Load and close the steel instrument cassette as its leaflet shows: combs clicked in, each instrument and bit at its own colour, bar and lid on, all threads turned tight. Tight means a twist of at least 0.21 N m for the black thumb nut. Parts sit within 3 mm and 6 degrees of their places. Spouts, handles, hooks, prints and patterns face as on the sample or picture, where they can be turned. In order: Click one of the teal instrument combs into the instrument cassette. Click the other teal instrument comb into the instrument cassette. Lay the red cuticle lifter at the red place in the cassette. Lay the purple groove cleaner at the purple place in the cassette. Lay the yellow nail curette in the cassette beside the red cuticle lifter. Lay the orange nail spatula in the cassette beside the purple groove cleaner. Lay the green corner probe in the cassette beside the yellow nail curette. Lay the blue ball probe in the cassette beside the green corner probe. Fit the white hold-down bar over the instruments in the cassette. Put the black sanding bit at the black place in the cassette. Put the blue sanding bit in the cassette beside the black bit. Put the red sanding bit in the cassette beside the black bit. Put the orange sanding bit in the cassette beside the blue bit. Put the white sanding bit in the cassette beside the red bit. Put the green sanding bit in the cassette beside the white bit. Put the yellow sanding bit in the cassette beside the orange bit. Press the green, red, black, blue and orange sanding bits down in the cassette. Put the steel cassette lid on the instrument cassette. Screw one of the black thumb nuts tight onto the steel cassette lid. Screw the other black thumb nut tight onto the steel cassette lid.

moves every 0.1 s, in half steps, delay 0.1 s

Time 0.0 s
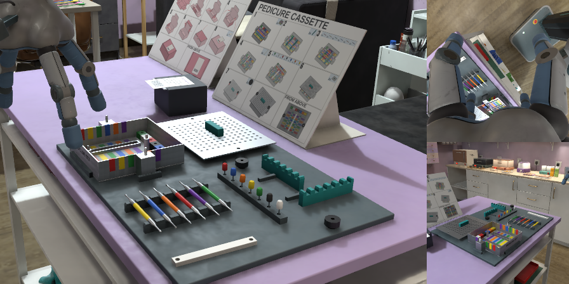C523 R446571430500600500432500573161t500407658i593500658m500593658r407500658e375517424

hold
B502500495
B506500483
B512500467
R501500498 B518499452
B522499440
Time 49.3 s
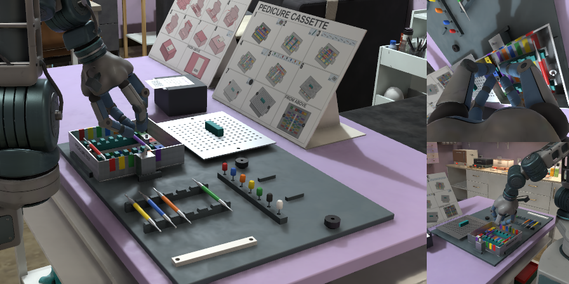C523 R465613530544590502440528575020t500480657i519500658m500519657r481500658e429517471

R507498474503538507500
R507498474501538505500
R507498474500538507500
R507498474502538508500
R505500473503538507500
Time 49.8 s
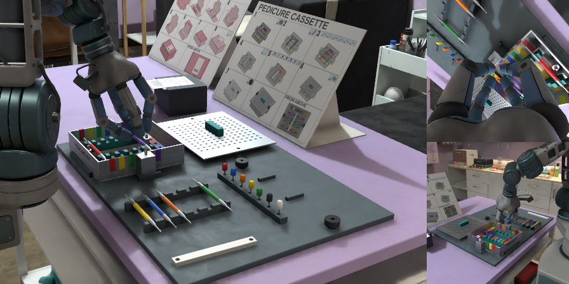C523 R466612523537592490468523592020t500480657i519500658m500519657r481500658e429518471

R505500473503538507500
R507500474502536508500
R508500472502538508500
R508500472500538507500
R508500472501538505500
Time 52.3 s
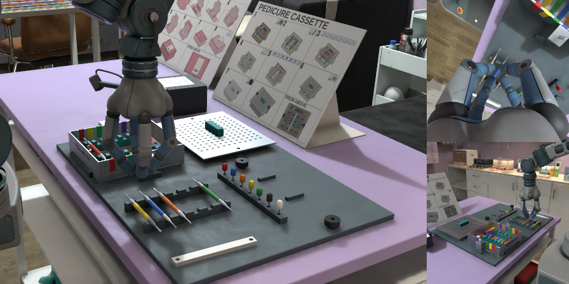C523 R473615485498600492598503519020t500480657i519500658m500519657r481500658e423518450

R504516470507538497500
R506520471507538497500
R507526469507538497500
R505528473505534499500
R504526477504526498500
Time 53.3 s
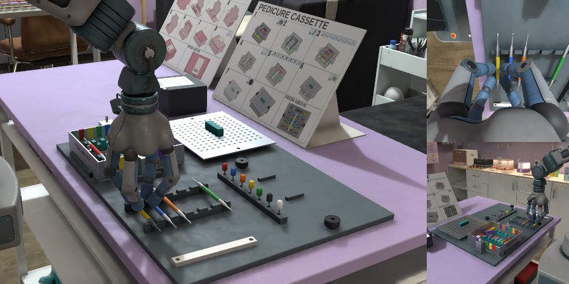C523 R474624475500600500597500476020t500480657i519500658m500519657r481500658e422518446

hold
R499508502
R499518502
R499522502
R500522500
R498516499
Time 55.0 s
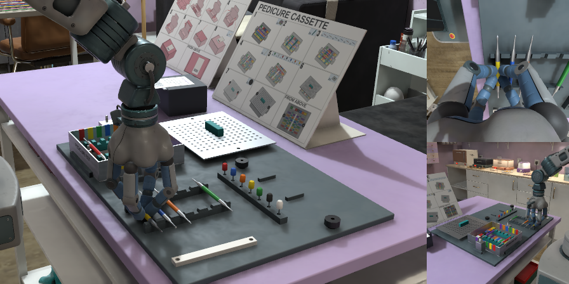C523 R474629475500600500597500476003t500489654i510500655m500511654r489500655e425519448

Rt500517489i471500479m500473481r528500479
Rt500518488i470500478m500473480r529500478
Ri470500477m500472479r530500477
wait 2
R500494500
R499482502
R495460513499500502500
R489446531497500505500
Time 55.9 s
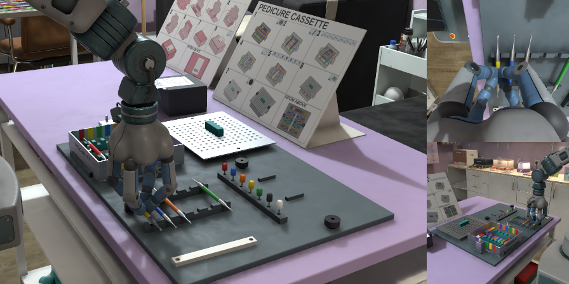C523 R474626475499600500597500476003t500489654i510500655m500511654r490500655e423518447

R479448558495500509500
R469458582492500514500
R463476597490500517500
R461490600490500517500e544516559
R461498600490500517500e547518566
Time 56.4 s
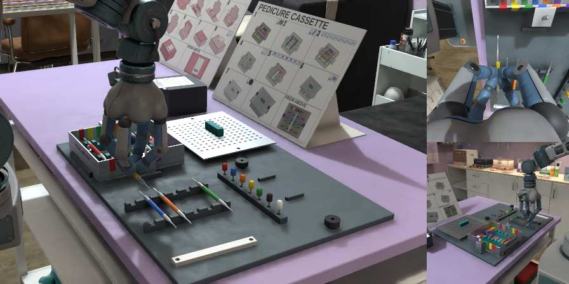C523 R467616494489599493597509476003t500489654i510500655m500511654r490500655e428519455

R457500598490500517500
R462502603491500518500
R463504601491500518500
R463508592492500516500
R467514585492500516500
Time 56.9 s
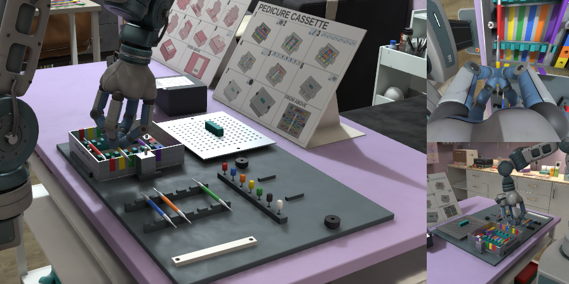C523 R456616520475595484594521475003t500489654i510500655m500511654r490500655e442524477

R472520570495500513500
R480522553497502510500
R487522534499502506500
R492520521500500504500
R494514510
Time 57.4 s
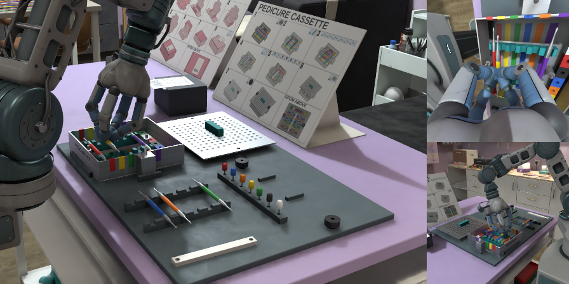C523 R450621534466592479592528473003t500489654i510500655m500511654r490500655e449529491

R497508505
hold
hold
hold
R500508500499500502500
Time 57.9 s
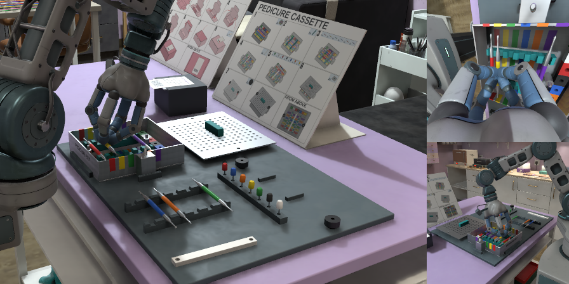C523 R449622536466592479592528473003t500489654i510500655m500511654r490500655e449529492

R500516500
R502516501
R500510500r530500478
Rt500512492i478500485m500480486r522500485
R500502500t500501499i495500496m500495497r505500496
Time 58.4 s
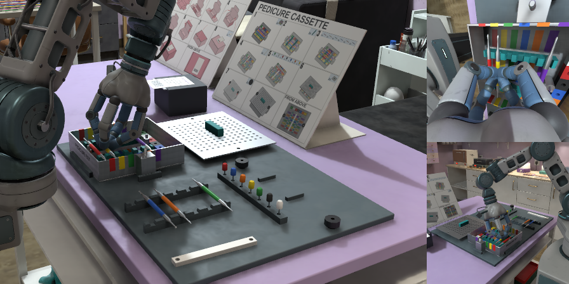C523 R449625536465591479592529473003t500489654i510500655m500511654r490500655e450530493

Rt500493503i508500502m500507503r493500502
Rt500491504i510500503m500509504r491500503
Rt500491503i510500503r490500503
Rt500496501i506500502r494500502
Ri501500500r498500500
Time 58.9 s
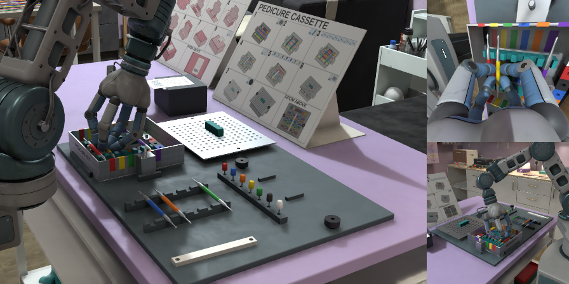C523 R449625536465591479592529473020t500480657i520500658m500520658r480500657e450530493

Ri499500500
Rr501500501
Rr501500501
Rr501500500
R502496501
R503488502t500501500
R509472496501500498500
R517458483503500495500
R528456461505500491500e482484445
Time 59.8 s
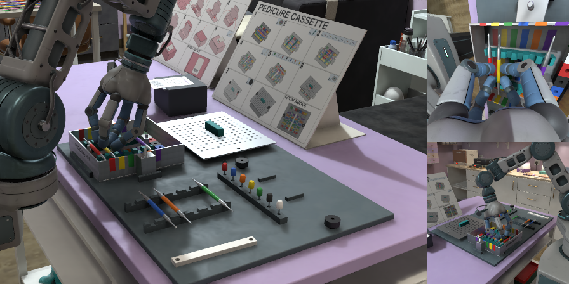C523 R451621535466592479592528473020t500481658i519500658m500520658r481500657e449528490

R541464436507500488500e472486422
R552476417509500485500
R558488411510500483500
R559496409509500482500
R559500409509500482500
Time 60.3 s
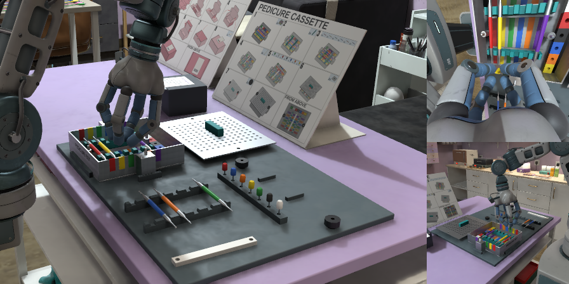C523 R463615516477597487595519475020t500481657i519500658m500520658r481500657e439524469

R557500408509500482500
R558502407509500482500
R557508413509500482500
R553516420508500484500
R543524432508500486500
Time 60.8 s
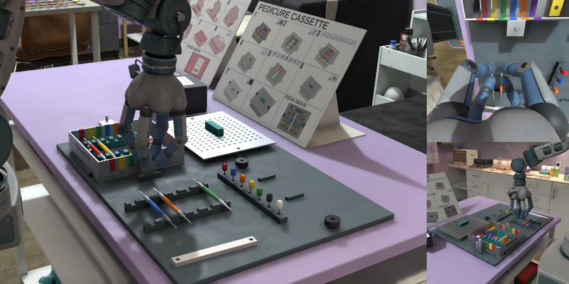C523 R479616493492600496597506476020t500481657i519500658m500520658r481500657e432521455

R534530448506500490500
R523530465502500492500
R514526480500500496500
R507518488
R504512493501500498500
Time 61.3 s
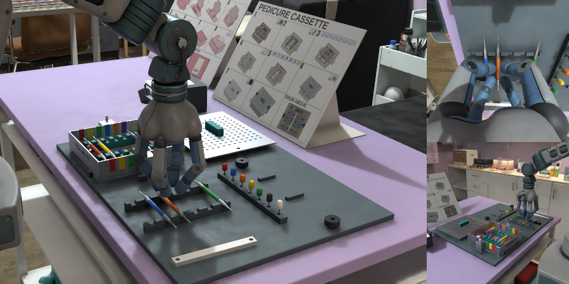C523 R486623483499600500597501476020t500481657i519500658m500520658r481500657e432521452

R502508497
hold
hold
hold
R501508503
R501516503
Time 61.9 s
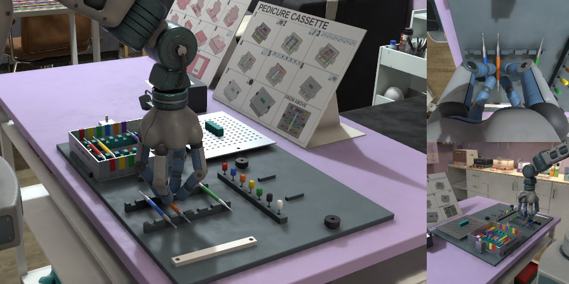C523 R486624482500600500597500476020t500481657i519500658m500520658r481500657e433522452

R500520500
R500520500
R500516500
R500510500
hold
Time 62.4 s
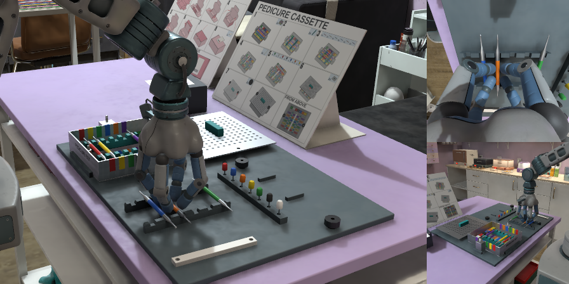C523 R486629482500600500597500476020t500481657i519500658m500520658r481500657e435523453

R500502500
Rt500505500i495500500m500494499r505500500
hold
Rt500505500i495500500m500494500r505500500
Rt500505497i492500496m500492496r507500496
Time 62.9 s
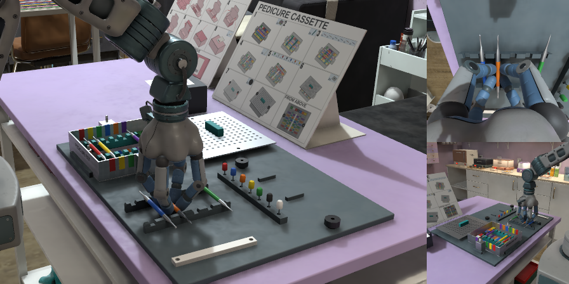C523 R486629482500600500597500476015t500484658i517500658m500517658r483500658e435523454

Rt500514491i478500486m500478486r521500486
Rt500522485i466500475m500467475r533500476
Rt500522485i466500474m500466474r533500475
Rt500516489i474500481m500474481r526500481
Rt500517489i473500480m500473480r527500480
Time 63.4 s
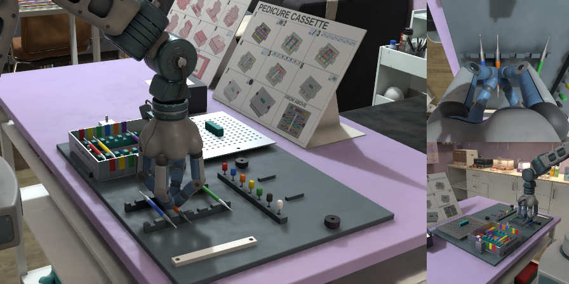C523 R486629482500600500597500476002t500489654i510500654m500510654r489500654e435523453

Ri472500479m500472479r528500479
Rt500518488m500471478
hold
R500498500
R500488500
R496468507501500498500
R491446518502500497500
R481436540504500493500
R471436564506500490500
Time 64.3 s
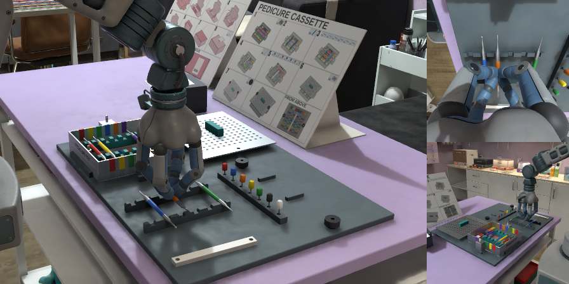C523 R485621485502600501597498476002t500489654i510500654m500510654r489500654e429520451

R462450582508500486500
R458470594509500485500e467496504
R455488599510500483500
R452496599512500484500
R454502603512498484500
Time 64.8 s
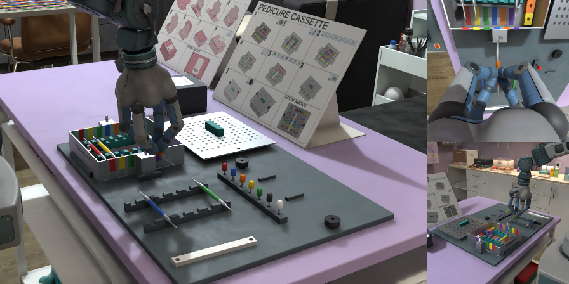C523 R475612508516598509596487475002t500489654i510500654m500510654r489500654e421518453

R455504602510498483500
R454508596510500483500
R457518591510500483500e519500546
R465528577508500486500e526500553
R476534560506500490500e520502552
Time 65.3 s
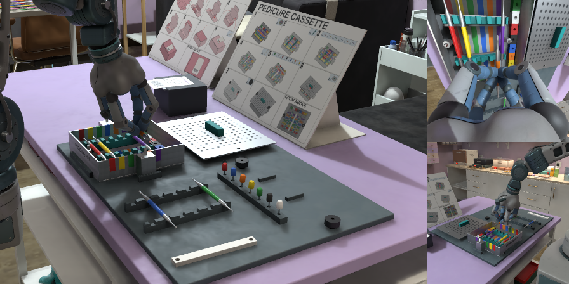C523 R463614534530594518593475474002t500489654i510500654m500510654r489500654e425519464

R481532540506500494500e511502544
R487528522505498496500e508502533
R495522513
R498514508501500498500
hold
